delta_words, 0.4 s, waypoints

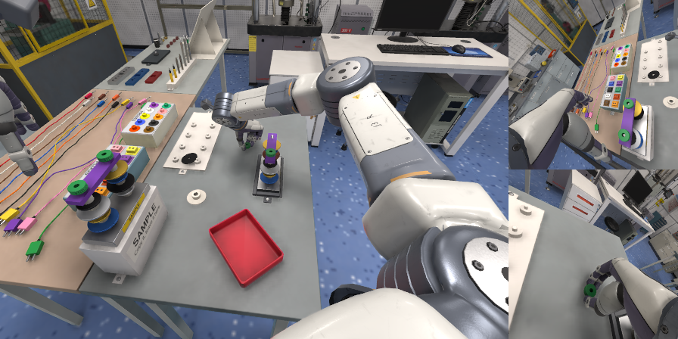R -26 523 659, 0 100 0, 59 0 81, 18, tips 15 30 124, 24 64 125, 6 63 125, -10 43 56, -22 42 51. L -327 210 267, 0 100 0, 58 0 -81, 96, tips 15 12 123, 21 -106 124, 4 -106 125, -13 -107 122, -28 -104 102. Base. Head -36 45. Camera 538, 0 70 71, 100 0 0

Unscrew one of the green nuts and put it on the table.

R right 0 open 5t500496500i500503500m500503500r500500500l501499501 L right 0 B500500500
